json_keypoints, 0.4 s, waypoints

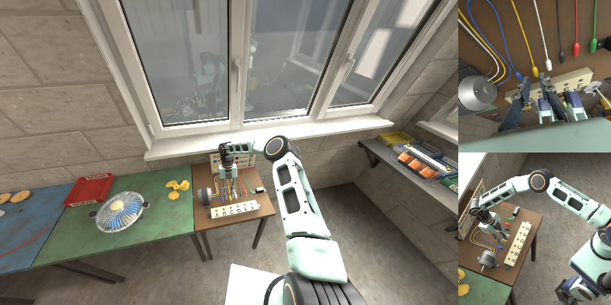R 467 242 803, -40 -13 -91, 31 -95 0, 23. Base. Camera 1 151 1582, 72 14 -68, 19 -98 0
{"arm": {"points": [515.6, 257.6, 911.4, 460.6, 262.6, 802.7, 473.7, 221.7, 802.6]}, "base": [0.0, 0.0, 0.000]}

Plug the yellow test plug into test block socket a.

{"arm": {"points": [518.5, 253.9, 900.1, 464.5, 258.2, 790.9, 478.4, 217.5, 790.9]}}
